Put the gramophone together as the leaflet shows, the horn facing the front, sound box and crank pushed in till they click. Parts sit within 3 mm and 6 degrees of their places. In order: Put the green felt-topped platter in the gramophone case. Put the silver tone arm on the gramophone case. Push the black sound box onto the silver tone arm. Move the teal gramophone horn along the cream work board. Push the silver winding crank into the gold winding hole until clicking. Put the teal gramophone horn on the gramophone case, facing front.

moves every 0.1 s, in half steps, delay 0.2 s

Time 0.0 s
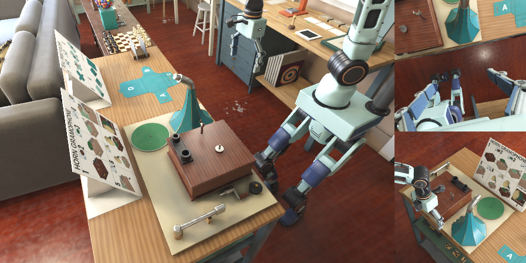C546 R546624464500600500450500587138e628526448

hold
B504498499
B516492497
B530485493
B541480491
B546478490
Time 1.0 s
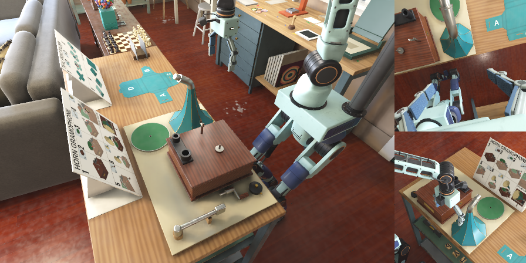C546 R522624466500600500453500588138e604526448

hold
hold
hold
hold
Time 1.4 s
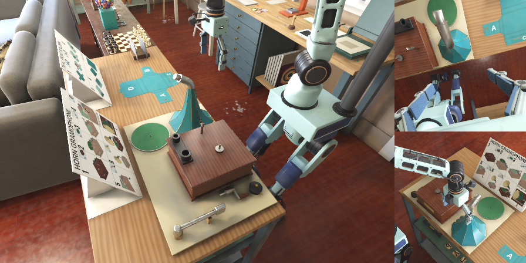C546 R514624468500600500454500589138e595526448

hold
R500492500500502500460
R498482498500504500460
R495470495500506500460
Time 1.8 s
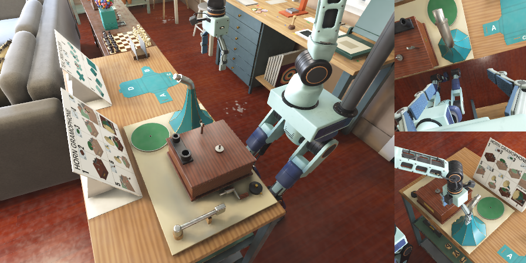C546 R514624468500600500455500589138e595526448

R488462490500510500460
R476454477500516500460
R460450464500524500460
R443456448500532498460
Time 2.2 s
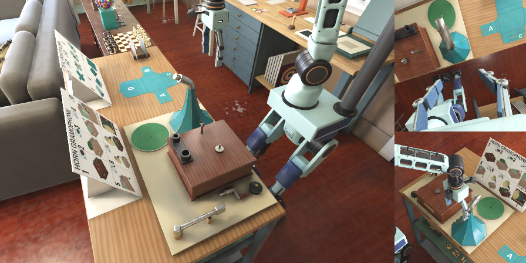C546 R512617466500600500460500592096e596526448

R431468436500538498462
R419484426500546500500
R412498417500552500500
R409516413500556500500
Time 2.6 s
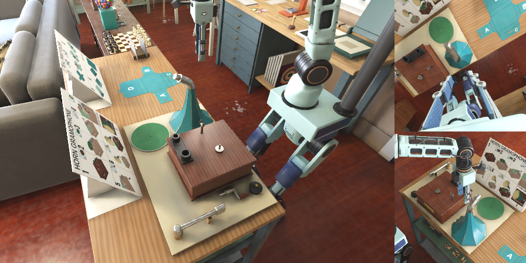C546 R499608454501600500485500599038e588528446

R412532417500560502500
R416546420500562502500
R421556421498562502500
R423570425498560502500
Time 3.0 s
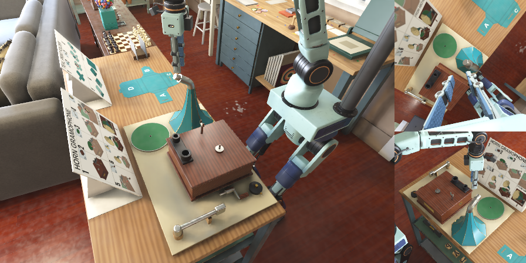C546 R480612436502600500528499596036e569534441

R430580430500560502500
R438590439500558502500
R445596444498556502500
R451606449500552502500
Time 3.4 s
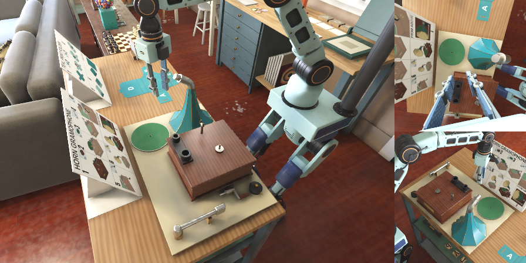C546 R464627420502600500568498574036e551546432

R458610454500546502500
R467616461500542502500
R477612471500534502500
R488606478499526504500
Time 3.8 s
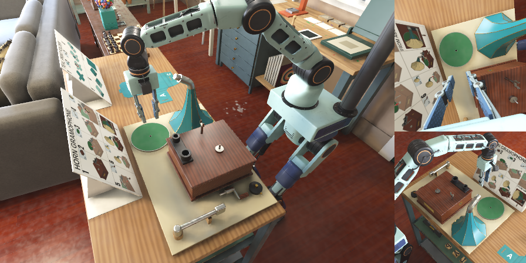C546 R454651409503600500590497543036e538561423

R495598483499518504500
R502582488
R505564493500502502500
R508542497
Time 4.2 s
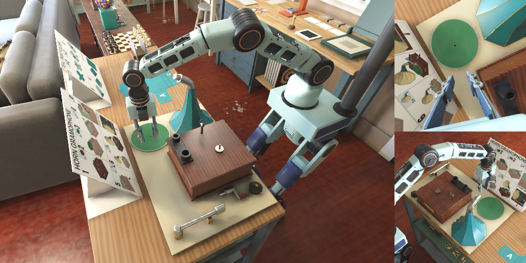C546 R452673404502600500596498527036e532572418

R508526499
R506516499
R506514497
hold
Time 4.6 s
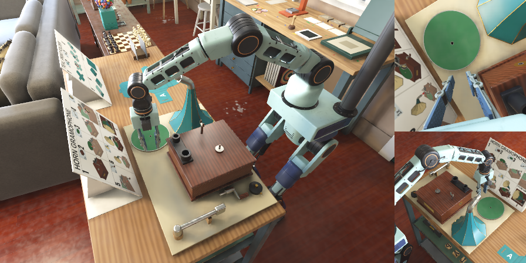C546 R454682403501600500596499526036e531575417

hold
hold
hold
R498490502500496500500
R495480507500492500500
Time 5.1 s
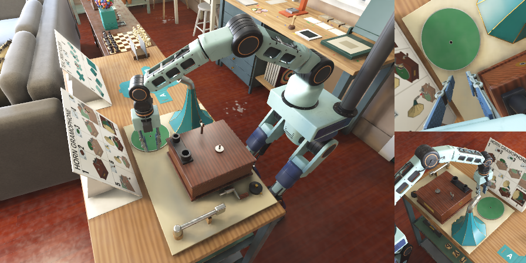C546 R454683403501600500596499526036e531575416

R498472514498486500500
R506474523498478500500
R519482529498470500500
R529494528498466500500
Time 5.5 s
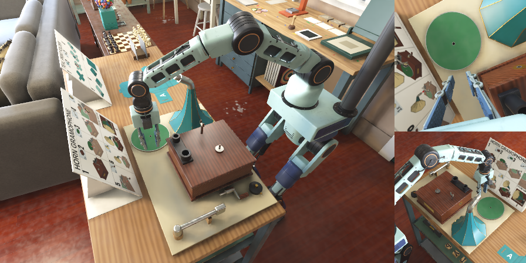C546 R454679404501600499595499532036e532573418

R529512516500470500500
R524526498500480500500
R517528489500490500500
R510520488500496500500
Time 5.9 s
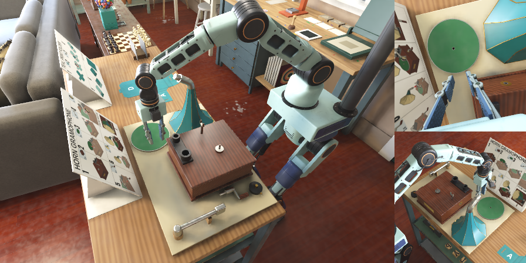C546 R459678410501600498585500553036e535566422

R505510493
hold
hold
R497510492500504500500
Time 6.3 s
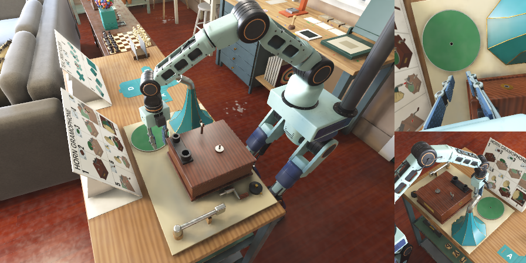C546 R461682408501600498582501557036e535566421

R496520486500508500500
R496528486500508498500
R496530490500508500500
R497528494
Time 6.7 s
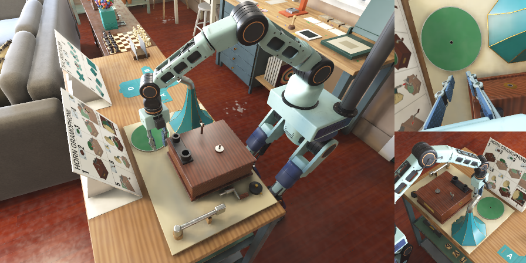C546 R461685406501600498584500555036e534568420

R500520498
R498512502
R497506507
R494502511
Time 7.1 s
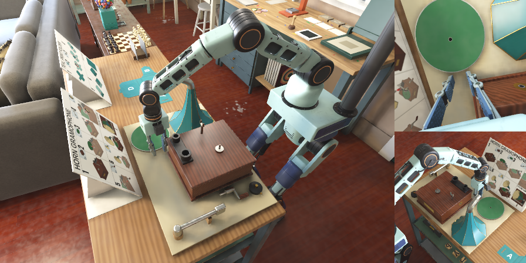C546 R460690405501600498586500552036e532572418

R491500518
R482500529
R472500543
R468502552
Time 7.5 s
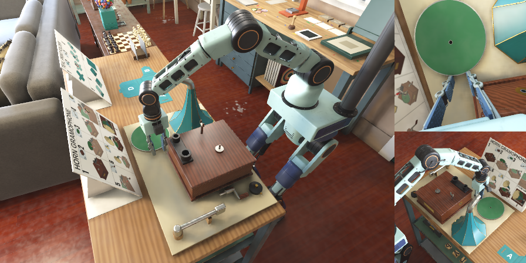C546 R459691407501600498586500552036e531573420

R466502556
R467502558
R470502553
R480494538
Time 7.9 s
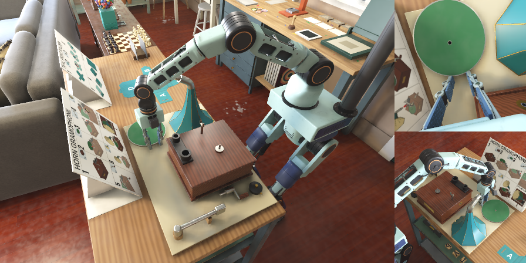C546 R454691414501600497586500552037e528576425

R487484522
R494472515498498500500
R495464521494492503500
R496470537486484504500
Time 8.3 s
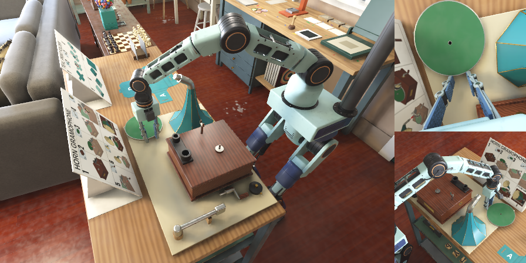C546 R449690423501600498586500552036e526578429

R496480551479478507500
R492486566469470511500
R490490577462460516500
R488494581457456523500
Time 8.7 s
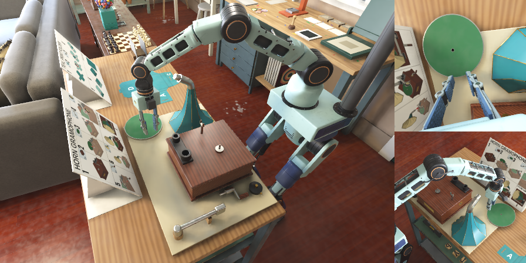C546 R448684431498599488579508560036e527573439

R489498583456454527500
R490500580456458531500
R488504581459462533500
R490506577466468530500
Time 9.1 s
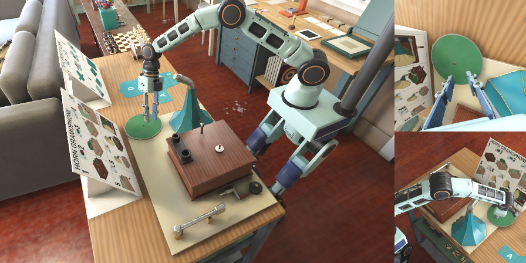C546 R446682448492590458553540575036e528576467

R489510569474476526500
R491516556483484519500
R493520544490492512500
R494522523495498505500
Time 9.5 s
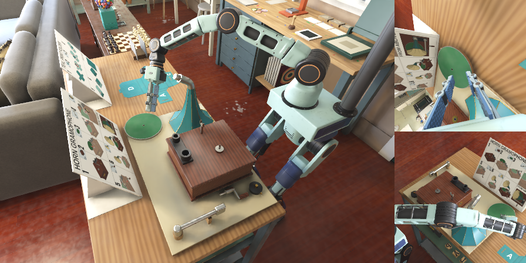C546 R444683464486574434523567571036e530593489

R495520509
R496512503500500500500
hold
hold
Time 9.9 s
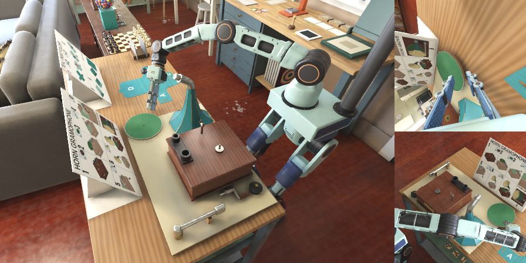C546 R443687471485570430517572568036e530605492

hold
R501506494500500502500
R500510490
R498512488502500502500
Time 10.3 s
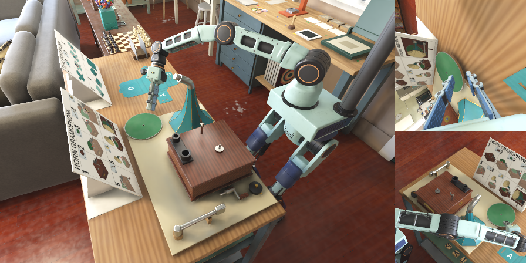C546 R442688471485570430517572568036e529605492

R498514488
R498512488
R498510488
R496506485
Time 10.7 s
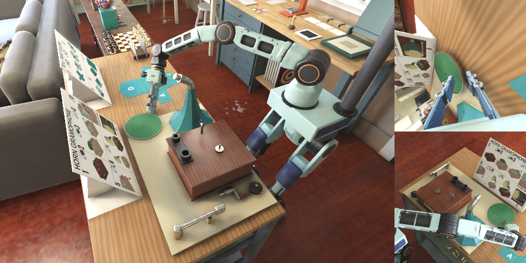C546 R442691468484570431516571569036e529605492

R495504483
R497504480
R497502482
R498492488
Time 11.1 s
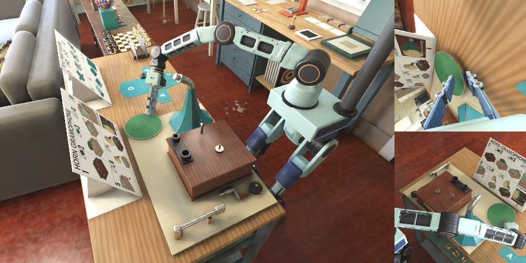C546 R441691465484570431516571569036e529605491

R498482490
R497464492
R497450494
R496444490
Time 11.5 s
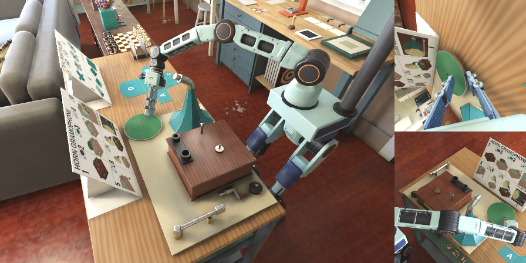C546 R441689463484570431516571569037e529602490

R497444484
R497444480
R496448476
R494450473
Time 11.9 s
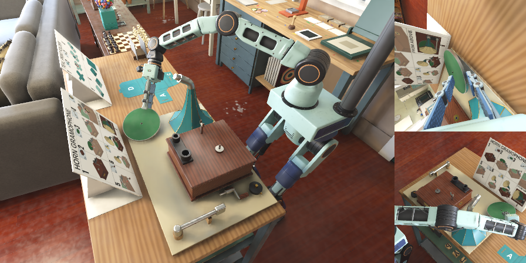C546 R440677460484570431516571569037e530594489

R493452469
R492458465
R492466463
R493482467
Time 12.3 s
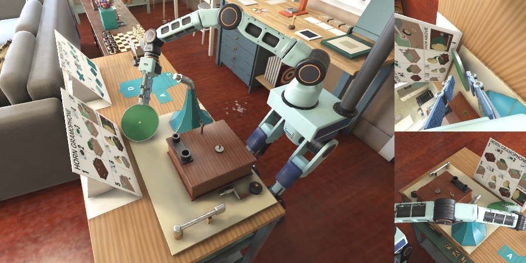C546 R439666454484571431516571569037e531587486

R494496475
R496504486
hold
hold
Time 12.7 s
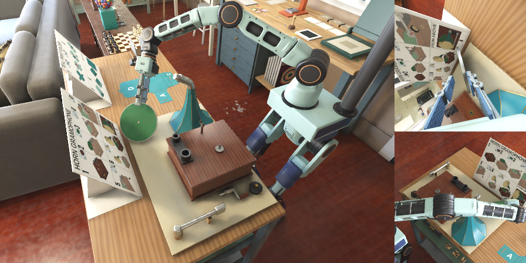C546 R438663449484570431516571569037e530584482

hold
R501504504498500500463
R503506506
R501508508
R501506506
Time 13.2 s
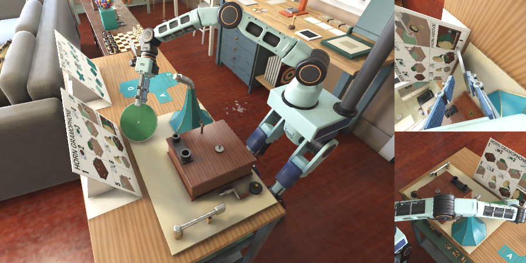C546 R438664448484570431516571568036e530584482

R501506508
R501504508
R501494506
R501484504
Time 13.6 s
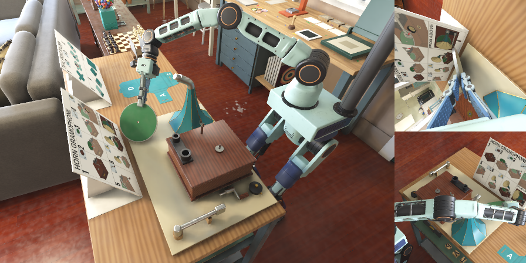C546 R438665450484570430516572568008e530585483

R502474502
R504468499
R509458503496500501500
R515446504492500501500
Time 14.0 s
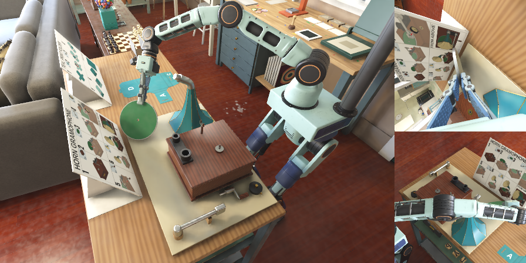C546 R438662450484571431516571569008e531584483

R520428501490498502500
R528418498490496502500
R537406490486496502500
R550400482482496501500
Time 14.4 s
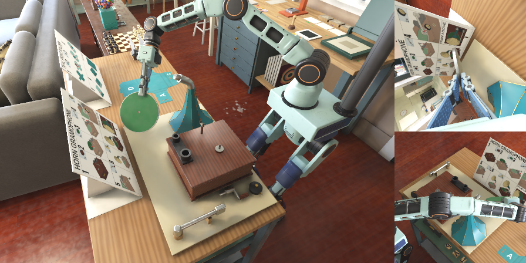C546 R442650451485567428515574566008e534577484

R563406476480496501500
R572414468478494501500
R579426463478492501500e563446514
R585436458478492501500e565448512
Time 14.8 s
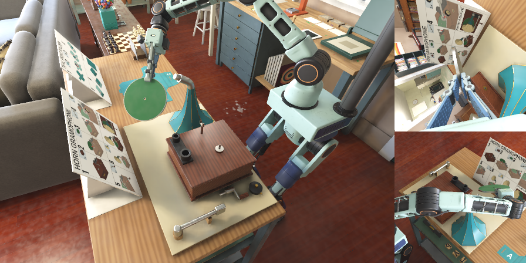C546 R453629446485558420512582556008e544564486

R592450455476494502500e564452508
R598462452474492502500e561458504
R599476450476492502500e555466503
R601488448476492502500
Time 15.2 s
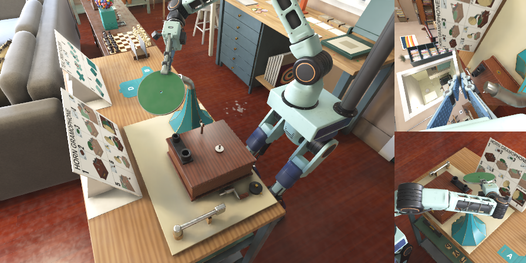C546 R472617437487544411508590543008e559551488

R601504450476492502500
R599518450476492502500
R598532452478492501500
R594546453478492501500
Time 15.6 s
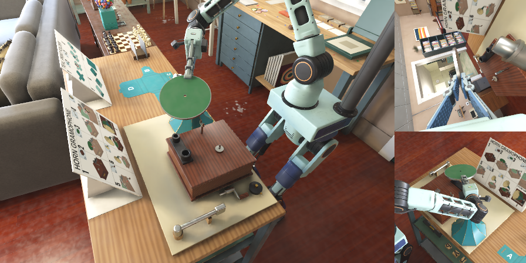C546 R494616425490528404505596528008e571544488

R586562458480494501500
R575574464484496501500
R558580473488496502500
R547584478490496502500
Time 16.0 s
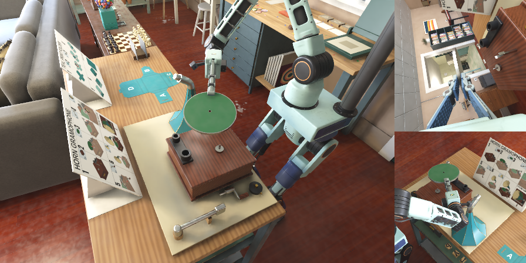C546 R513627415493514401502599514008e572547493

R530578487
R517564493496498501500e469562537
R510546498e480548527
R504532501e486532516
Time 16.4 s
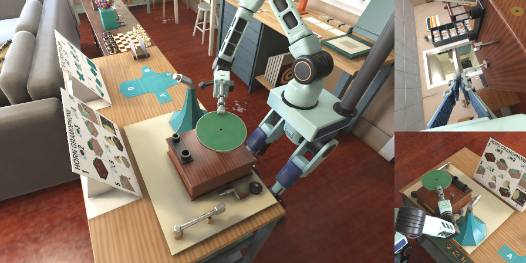C546 R521643411494508401501600508008e564561504

R500522502e489520508
R498514500e493516507
R498506500e497510507
Re499504504
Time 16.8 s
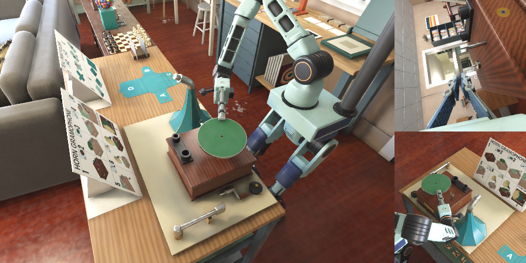C546 R522651411495508400501600508008e561569508

hold
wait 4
R502498502
hold
hold
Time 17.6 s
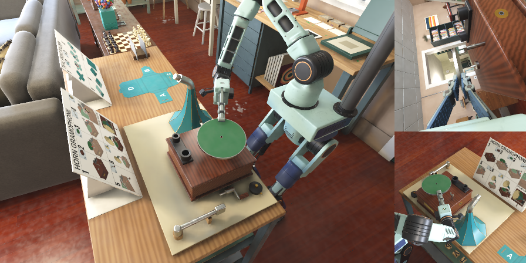C546 R522652411495508400501600508008e560570508

hold
R498514500
R498530502
R498538502
R498536502
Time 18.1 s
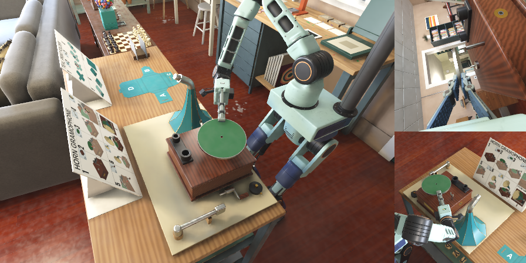C546 R522653411495508400501600508008e560571509

R500530500
R500524500
R500518500
R502518502
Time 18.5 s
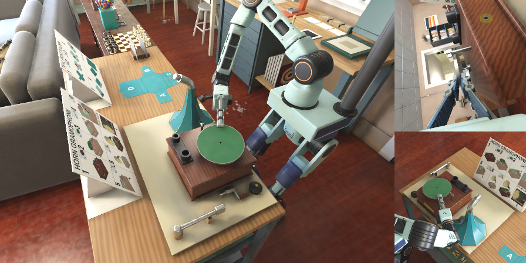C546 R522661412495508400501600508008e556578511

R502510502
hold
hold
R502498502502498500510
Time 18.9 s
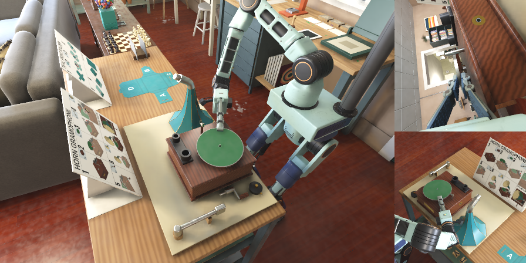C546 R522665411495508400501600508008e555582512

R502498502500498500507
hold
R498500502500500500500
hold
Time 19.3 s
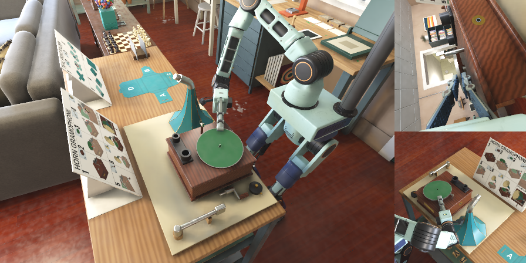C546 R522664411495509400501600509015e555581511

R501498504508500501500
R501498506516500499500
R502500510528500500500
R501502516538500498500
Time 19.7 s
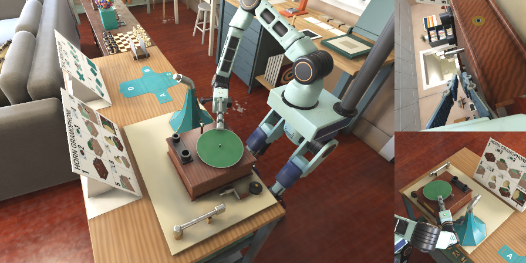C546 R522664412495511401501599511015e555579511

R499500522538500498500
R501498530530500499500
R501492534520500499500
R501484534514500500500
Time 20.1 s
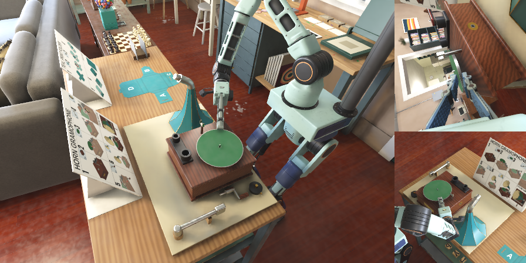C546 R522664415495535407502594535015e560561500

R500474528510498500500
R499464520510498500500
R493454493513496504500
R488448459515496506500
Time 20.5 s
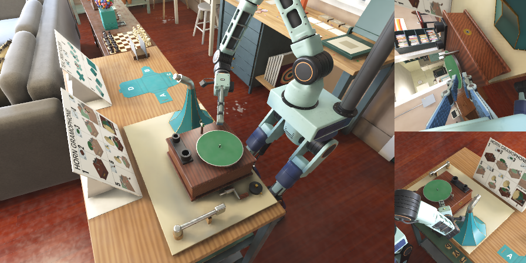C546 R523661422495547412502588547015e566550493

R480454426522494509500
R477466404528492510500
R474476389534488511500
R473484383538486512500
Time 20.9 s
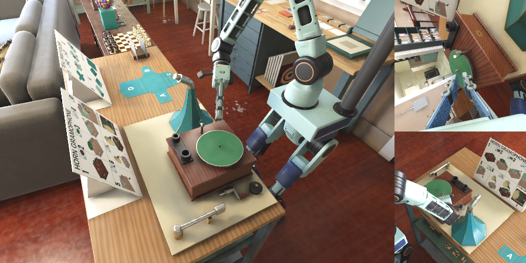C546 R520651415496558419497581558015e573538477

R474492385540486512500
R474496385540486512500e485498431
R473500381540484512500e460512440
R471506381542482510500e437526435
